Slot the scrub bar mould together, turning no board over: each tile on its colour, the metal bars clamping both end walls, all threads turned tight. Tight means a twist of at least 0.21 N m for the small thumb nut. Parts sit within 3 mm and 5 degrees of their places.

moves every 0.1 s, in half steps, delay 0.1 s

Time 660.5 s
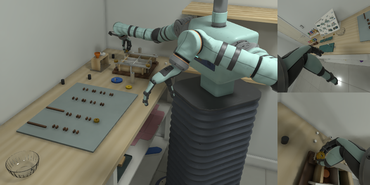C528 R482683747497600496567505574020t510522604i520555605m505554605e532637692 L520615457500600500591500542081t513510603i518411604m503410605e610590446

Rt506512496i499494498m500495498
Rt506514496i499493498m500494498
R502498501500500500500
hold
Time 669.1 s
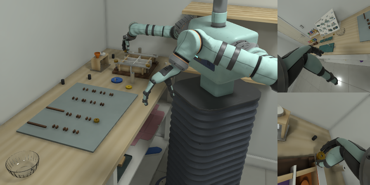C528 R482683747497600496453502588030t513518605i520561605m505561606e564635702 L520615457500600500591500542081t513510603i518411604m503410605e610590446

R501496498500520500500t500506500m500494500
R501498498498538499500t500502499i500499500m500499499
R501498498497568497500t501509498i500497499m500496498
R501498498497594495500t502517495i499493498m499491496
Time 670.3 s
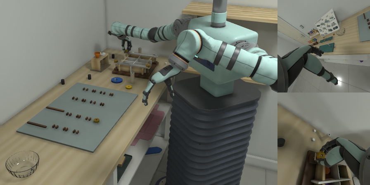C528 R482683747498600496572505569019t511524604i520556605m505554605e529637691 L520615457500600500591500542081t513510603i518411604m503410605e610590446

R502494501500498500500t503511497i499495499m500495498
R502494501502484501500t500504499i500498499m500498499
R503494500500464503500t499500500i500501500m500501500e546506520
R503494500500444503500t499499500m500501500
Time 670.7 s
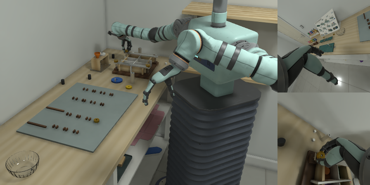C528 R482683747498600496566504575021t512522604i520557605m505555605e534637693 L520615457500600500591500542081t513510603i518411604m503410605e610590446

R503496500502430504500t500499500i500501500m500502500
R503496500502422504500t500498500i500502500m500502500
R503496500502420504500t500497500i500504500m500504500
R501498498502422504500t499497500i500503500
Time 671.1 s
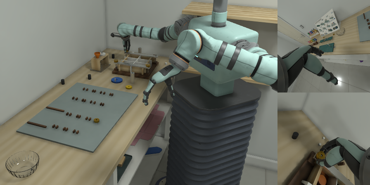C528 R482683747498600496518504598026t511520605i520559605m505558605e551637699 L520615457500600500591500542081t513510603i518411604m503410605e610590446

R503496500501424506500i500500499m500502500
R503494500499426504500t501499500i500499500
R504496501500436503500
R502496501502462504500i500500501
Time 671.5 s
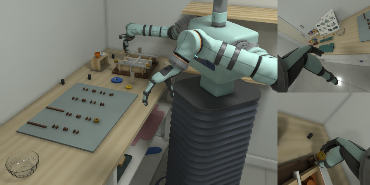C528 R482683747498600496462503593030t511518605i520560605m505560605e563635702 L520615457500600500591500542081t513510603i518411604m503410605e610590446

Rt501500500
Ri500501500
R503496500500500500500
hold
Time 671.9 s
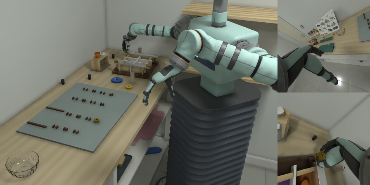C528 R482683747497600496452502588030t512518605i520560605m505560605e564635702 L520615457500600500591500542081t513510603i518411604m503410605e610590446

Rt500503500i500497500m500497500
R503498500500502500500t500506500i500495500m500495500
R503498500500508500500m500495500
R501496498498520499500t500501500i499500500m500499500
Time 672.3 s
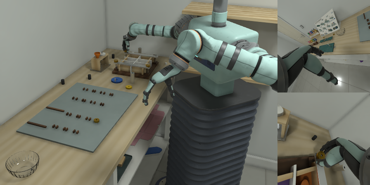C528 R482683747497600496455502589023t513521605i520557605m505557606e564635701 L520615457500600500591500542081t513510603i518411604m503410605e610590446

R501496498498536499500t501513496i499494498m500494497
R501498498497568497500t503525490i498488496m500488494
R501496498497594495500t503523491m500489495
R500494500499606494500
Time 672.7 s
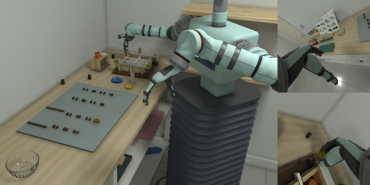C528 R482683747497600495501505600019t511524604i520557605m505555604e554637700 L520615457500600500591500542081t513510603i518411604m503410605e610590446

R500494500499606494500t504524490i498487496m500489496e391504473
R500494500499596494500t505526489i498487496
R502494501498580496500t505525490m499489496
R503494500498546499500t506524491i498489497m499490496
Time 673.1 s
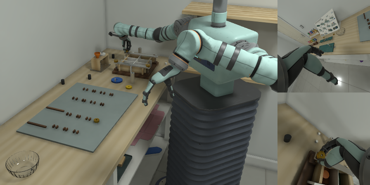C528 R482683747497600496567505574018t510524604i520556605m505555604e532637693 L520615457500600500591500542081t513510603i518411604m503410605e610590446

Rt506522492i499490497m499491496
Rt506518494i499492498m500493497
Rt505513496i499494498m500495498
R503494500500498500500t504510497i499495499m500496499
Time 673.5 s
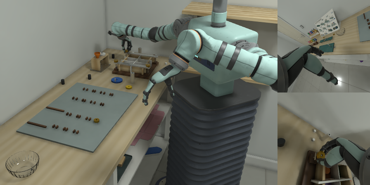C528 R482683747497600496572505570019t512524604i520556605m505555604e530636692 L520615457500600500591500542081t513510603i518411604m503410605e610590446

R502494501500484500500t501504499i500498499m500499499
R502496501502464501500t499500500i501500500m500501500
R502496501502434504500t499500500i500501500
R503494500501408506500t499499500i500502500m500502500
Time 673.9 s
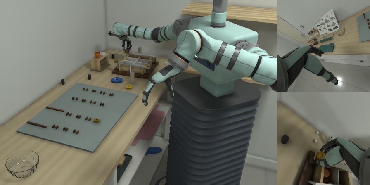C528 R482683747498600496550504587023t511521604i521557605m505556605e539638696 L520615457500600500591500542081t513510603i518411604m503410605e610590446

R503496500502396504500t500499500i500503500m500502500
R503496500502398504500t500498500i500503500m500503500
R504496498502410504500t499498499i500501500m500501500
R501496498501430506500t500498499i500499500
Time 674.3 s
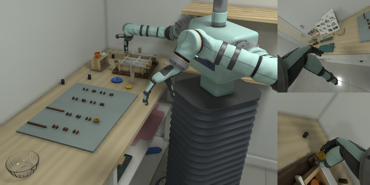C528 R482683747498600496478503598028t511519604i520560605m505559605e559635701 L520615457500600500591500542081t513510603i518411604m503410605e610590446

R502496501500460503500t501498500i500499500m500501500
R500496500500486503500i499500500
R501496498
Rm501501500
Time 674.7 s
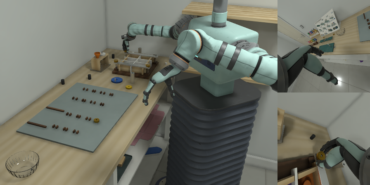C528 R482683747497600496461503592030t512517604i520560605m505560605e563635701 L520615457500600500591500542081t513510603i518411604m503410605e610590446

Rt501502500i500499500m501498500
R503496500500502500500t501505500i500497500m500496500
R503498500500508500500
R501498498498520499500i500497500m500496500
R501496498498536499500t500499500i500501500m500501500
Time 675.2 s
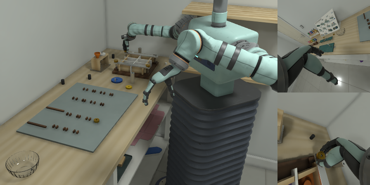C528 R482683747497600496464503593024t512521604i520558605m505557605e562635701 L520615457500600500591500542081t513510603i518411604m503410605e610590446

R501496498500562497500t501513497i499494499m500494498e453502495
R501496498498584496500t503528489i498487496m499487494
R500496500498594496500t505537482i498482494m499482492
R500496500499594494500t506534483
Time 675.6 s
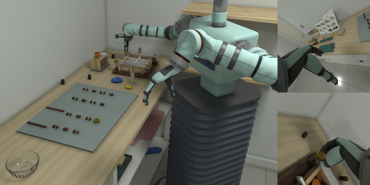C528 R482683747497600495516505598019t511524604i519556605m505555604e547637698 L520615457500600500591500542081t513510603i518411604m503410605e610590446

R500494500498588493500t506533484i498483494
R500494500498576496500t506530486i498484494m500486494
R503494500500546497500t506527489i498487496m501488495
Rt506523492i499489497m501490497
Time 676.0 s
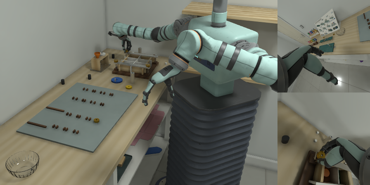C528 R482683747498600496570505571018t510525604i520556605m504555604e530636692 L520615457500600500591500542081t513510603i518411604m503410605e610590446

R503494500500502500500t506519493i499491497m500491497
Rt505517495i499492498m500492497
R502496501500498500500t503512497i499494499m500494498
R502496501502484501500t500504499i500498499m500498499
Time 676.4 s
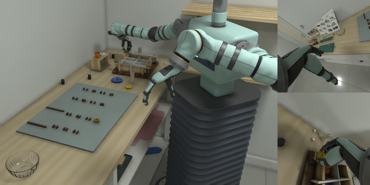C528 R482683747498600496572505570019t512524604i520556605m505555605e529636692 L520615457500600500591500542081t513510603i518411604m503410605e610590446

R500496503500464503500t499500500i500501500m500501500
R500496503500434503500t499499500i500501500m500501500
R502496501502408504500t500499500i500502500m500502500
R503498500502396507500t500499500i500503500m500502500
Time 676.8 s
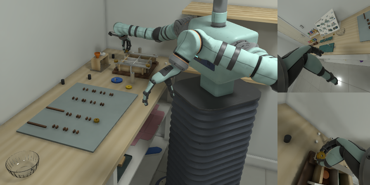C528 R482683747498600496550504587023t511521604i520557605m505557605e539637695 L520615457500600500591500542081t513510603i518411604m503410605e610590446

R503498500501396506500t500497499i500504500m500504500
R503494500502410504500i500501500m500502500
R503494500502430504500i500499500e555484512
R503496500502460504500t500498500
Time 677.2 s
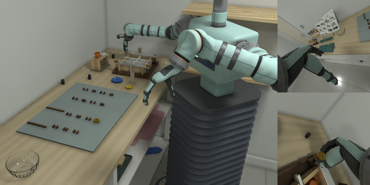C528 R482683747498600496472503596029t511518604i520560605m505560605e561634702 L520615457500600500591500542081t513510603i518411604m503410605e610590446

Rt501499501i500500501
Rt501500501i500501500
R501496498i500501500
Rt501503500i500496500m500497500
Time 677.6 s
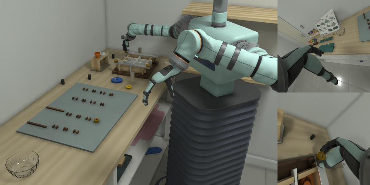C528 R482683747497600496462502592030t512518604i520560605m505560605e562634702 L520615457500600500591500542081t513510603i518411604m503410605e610590446

R503496500500502500500t501505500m500495500
R503496500500506500500t501505500i500495500m500495500
R501496498498520499500t501505500
R501496498498536499500t501508498i499496499m500497499
R501498498497562497500t502518494i499491497m500492496
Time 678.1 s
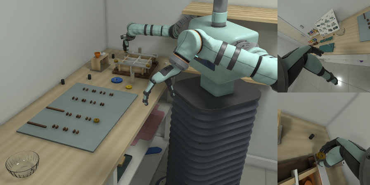C528 R482683747497600496472503596022t512521605i520556606m505556606e559634702 L520615457500600500591500542081t513510603i518411604m503410605e610590446

R501498498498584496500t504524491i498488496m500489495
R501496498498594496500t504521493m500491496
R500494500498594496500m499490496
R500494500499588494500
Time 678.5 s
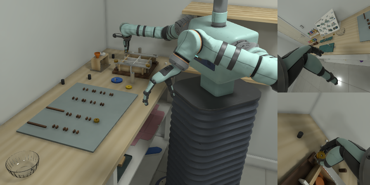C528 R482683747497600495534506594019t511523604i520555605m506555604e542637697 L520615457500600500591500542081t513510603i518411604m503410605e610590446

R501494498499576494500t504518494i499490497m500491497
R501494498500546497500t504517495m500493498
Rt504516496i499491498
R503494500500502500500t505514496i498492498
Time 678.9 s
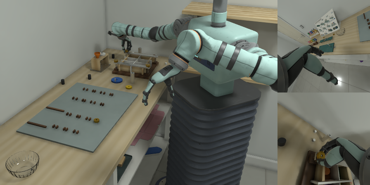C528 R482683747498600496572505570019t511523604i520555605m505555605e530635692 L520615457500600500591500542081t513510603i518411604m503410605e610590446

Rt505513497m500493498
R501496498500498500500t503509498i499494499m500496499
R501496498500484500500t500504499i500498499m500499499
R503496500500466503500t499500500i501500500m500501500
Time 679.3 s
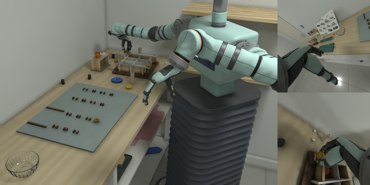C528 R482683747498600496570504571020t512522604i520556606m505555606e531636693 L520615457500600500591500542081t513510603i518411604m503410605e610590446

R502496501501440506500t499499500i500501500m500501500
R503496500502418504500t499498500i500502500m500502500
R503496500502410504500t500498500i500502500m500502500
R503498500502412504500t500496500i500503500m500504500
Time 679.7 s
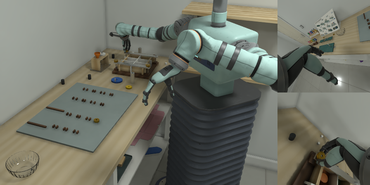C528 R482683747498600496527504596025t511520604i520558606m505557606e549636699 L520615457500600500591500542081t513510603i518411604m503410605e610590446

R503496500502420504500t500497500
R503496500502434504500i500502500e554486513
R503496500500462503500t501500500
hold
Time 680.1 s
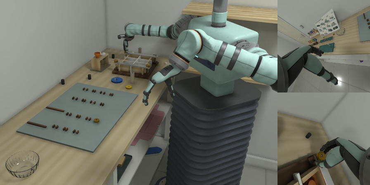C528 R482683747498600497473503596030t511517604i520560606m505561606e561634702 L520615457500600500591500542081t513510603i518411604m503410605e610590446

Rm501500500
hold
Rt501503500i500496500m500496500
R503496500500502500500t501505500i500494500m500494500
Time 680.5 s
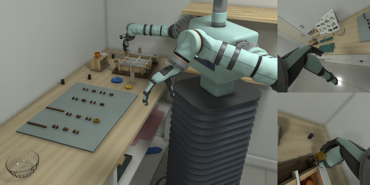C528 R482683747498600496471503596030t512518604i520560606m506561606e561634702 L520615457500600500591500542081t513510603i518411604m503410605e610590446

R503496500500506500500t501505500
R503496500500520500500t500501500i499498500m500499500
R501498498498536499500t501511497i499494498m500495497
R501498498497556497500t502520493i498489496m500491495
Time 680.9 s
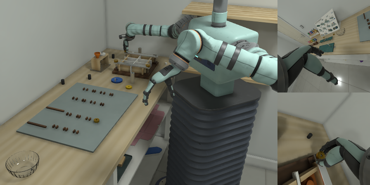C528 R482683747497600496482503598023t512521605i520556606m505556606e558634701 L520615457500600500591500542081t513510603i518411604m503410605e610590446

R500496500498574496500t503523492i498488496m499489495
R500496500498580496500
R500494500498582496500i498488497m499490497
R503494500498582496500t505521493i499489497m500491497
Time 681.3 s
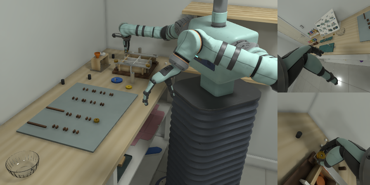C528 R482683747497600495528505596019t511523604i520555605m505554604e546636698 L520615457500600500591500542081t513510603i518411604m503410605e610590446

R503494500498574496500t505519494m500492497
R501496498500544497500t505517495i499491497m500494498
R501494498501516498500t505514496i498493498m500495498
R503494500t504512497i498494498m500496499
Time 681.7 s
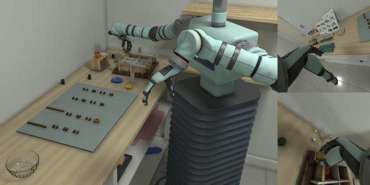C528 R482683747497600495571505570019t511523604i521555605m505554605e530635692 L520615457500600500591500542081t513510603i518411604m503410605e610590446

Rt504510497
R503496500500496500500t502508498i499495499m500497499
R503496500502482501500t501503500i500498500m500499500
R501496498500466503500t499500500i501500500m500501500
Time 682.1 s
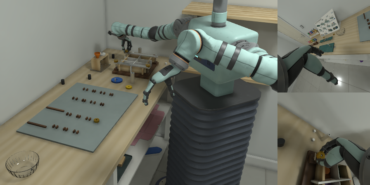C528 R482683747498600496570505571020t512522604i520556606m505555605e532636693 L520615457500600500591500542081t513510603i518411604m503410605e610590446

R503496500500440503500t499499500i500501500
R502496501502418504500t500498500i500502500m500502500
R503496500502410504500t500498500i500502500m500502500
R501496498501412506500t500497500i500503500m500504500e585484526
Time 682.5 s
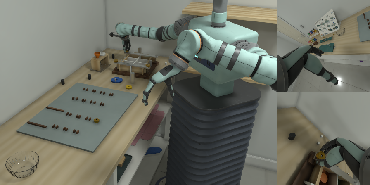C528 R482683747498600496527504596025t512520604i520558606m504557606e549636699 L520615457500600500591500542081t513510603i518411604m503410605e610590446

R503496500501420506500
R503496500502434504500
R503496500502462504500
Rt501500500m501500500
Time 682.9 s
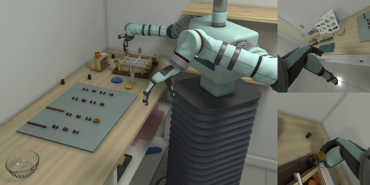C528 R482683747498600496473503596030t512518604i520560606m505560605e561634702 L520615457500600500591500542081t513510603i518411604m503410605e610590446

Rm501500500
hold
hold
hold
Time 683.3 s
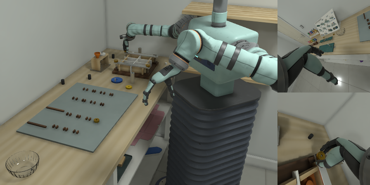C528 R482683747497600496471503596030t512518604i520560606m505560605e561634702 L520615457500600500591500542081t513510603i518411604m503410605e610590446

R503496500500502500500t500505500i500494500m500495500
R503498500498506499500
R501498498498520499500t500505500m500495500
R501496498498536499500t501504499i499495499m500497499
R501496498500556497500t502515496i498490497m500493497
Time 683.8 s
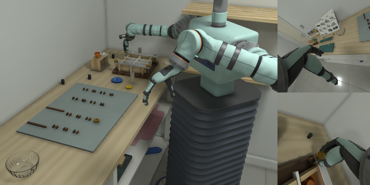C528 R482683747497600495481504598022t512522605i521557606m505557606e558634701 L520615457500600500591500542081t513510603i518411604m503410605e610590446

R500496500498574496500t503524491i498486495m499488494
R500496500498582496500t503522492m499490495
R501494498498582496500t504521493m499491497
R501494498498580496500t505520494i498489497
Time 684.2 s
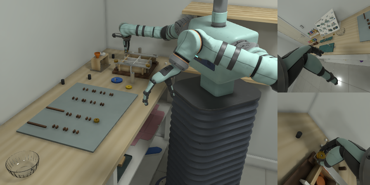C528 R482683747497600495536506593018t510523604i521554605m505554604e542636697 L520615457500600500591500542081t513510603i518411604m503410605e610590446

R501494498499574494500t505518495m500492498
R501494498500546497500t505516495i498490497m500493497
Rt505513497i498492498m500495498
Rt505510497i498493498m500496498
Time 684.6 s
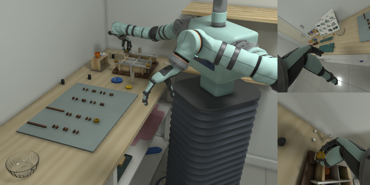C528 R482683747497600495572505569019t511523604i521555606m505555605e530635692 L520615457500600500591500542081t513510603i518411604m503410605e610590446

Rt504508498
R503496500500498500500t503506499i499495499m500497499
R501496498500484500500t500502500i500498500m500499500
R501496498502466501500t499500500i500501500m500501500
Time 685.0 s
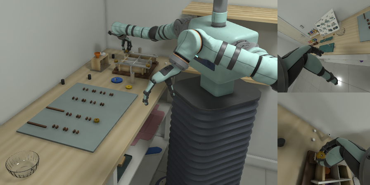C528 R482683747498600495570505571021t512522604i520556606m505555605e531635693 L520615457500600500591500542081t513510603i518411604m503410605e610590446

R500496500502440504500t499499500i500501500m500501500
R502496501502418504500t499498500i500501500m500502500e592494536
R503496500502410504500t500498500i500502500m500502500
R503496500501412506500t500496500i500504500m500504500
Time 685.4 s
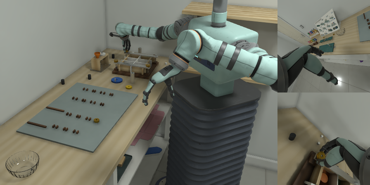C528 R482683747498600496527504596025t511520605i520558606m505557606e549635700 L520615457500600500591500542081t513510603i518411604m503410605e610590446

R503496500501420506500
R503496500502434504500t501498500m500502500
R503496500500464503500t501500500i500501499
R503496500500488503500i500500499m501500500
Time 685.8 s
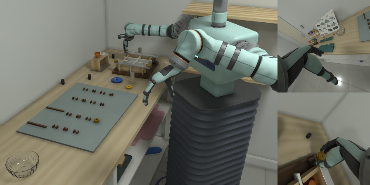C528 R482683747498600496473503596031t512517605i520561606m505561605e561633702 L520615457500600500591500542081t513510603i518411604m503410605e610590446

hold
Rt501500500
hold
hold
R503496500498504499500t500505500i500496500m500495500
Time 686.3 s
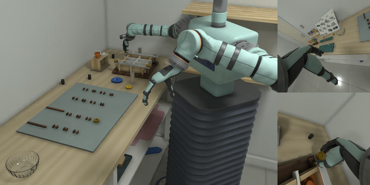C528 R482683747497600496470503595030t513518605i520561605m505561605e561634702 L520615457500600500591500542081t513510603i518411604m503410605e610590446

R503498500498508499500
R500498500500520500500t500505500i500495500m500494500
R500496500501534498500t500504500i500495500m500499500
R501496498500556497500t501510497i499496499m500495498
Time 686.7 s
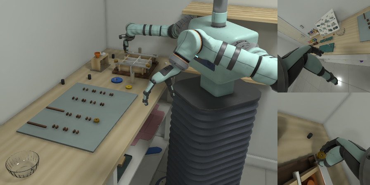C528 R482683747497600496482504598023t512521605i520557605m506556606e558634701 L520615457500600500591500542081t513510603i518411604m503410605e610590446

R501496498497574497500t503521493i499493497m499490495
R500496500498582496500t505527489i498489496m499487494
R500496500498582496500
R502494501498580496500t505526490i498488497m500487495
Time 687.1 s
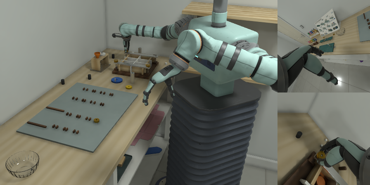C528 R482683747497600496536505593019t511524604i520556605m505555605e542636697 L520615457500600500591500542081t513510603i518411604m503410605e610590446

R502494501498574496500t505525490
R503494500500546497500t505524491m500488496
Rt505522492i499490497m499490496
Rt505518494i499492498m499491497
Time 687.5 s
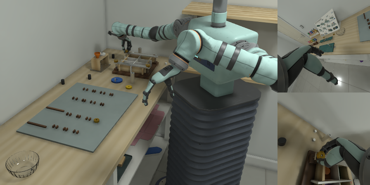C528 R482683747497600496571505570019t511524604i520555605m505555605e530635693 L520615457500600500591500542081t513510603i518411604m503410605e610590446

R503494500500500500500t505515495i499493498m500492497
Rt504514496i499494498m500493497
R502496501500498500500t502510498i499496499m500495499
R502496501500484500500t500504500i500498500m500498500
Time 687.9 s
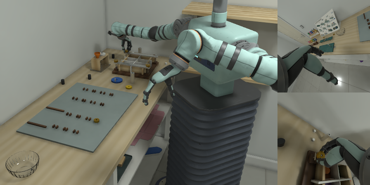C528 R482683747498600496572505569020t512523604i520556605m505555605e530635692 L520615457500600500591500542081t513510603i518411604m503410605e610590446

R502496501500464503500t499500500i500501500m500501500e542502521
R502496501502440504500t500499500i500501500
R502496501502418504500t500499499i500502500m500502499
R503498500501410506500t500499499i500502500m500502499
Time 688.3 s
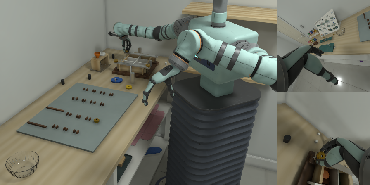C528 R482683747498600496544504590024t512521605i520557605m505557606e544635698 L520615457500600500591500542081t513510603i518411604m503410605e610590446

R503498497501410506500t500497499i500504500m500504500
R501496498502418504500t500497500i500502500
R503494500502432504500
R503494500500460503500
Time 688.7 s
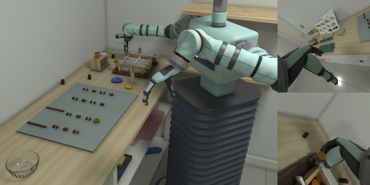C528 R482683747498600496482504598030t512518604i520560605m505560605e559633702 L520615457500600500591500542081t513510603i518411604m503410605e610590446

hold
Rt501500500
Rt501501500
Rt501503500i500497500m501497500
